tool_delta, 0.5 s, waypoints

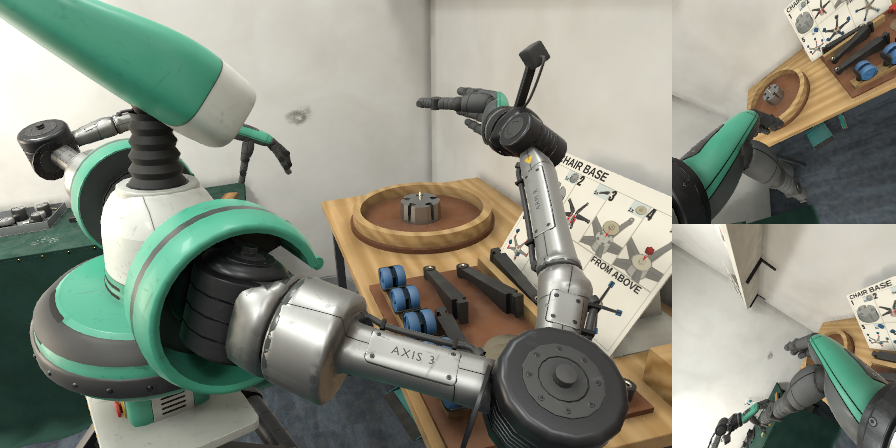R 164 156 796, -72 -8 69, 69 8 72, 96, tips 15 -12 123, 21 106 124, 4 106 125, -13 107 122, -28 104 102. L -211 364 1134, 1 100 1, -94 1 -34, 96, tips 15 12 123, 21 -106 124, 4 -106 125, -13 -107 122, -28 -104 102. Base. Camera 637, -4 41 91, 100 9 0

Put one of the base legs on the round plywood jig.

R558556340459611536500t500500500i500500500 L500500500500501499500
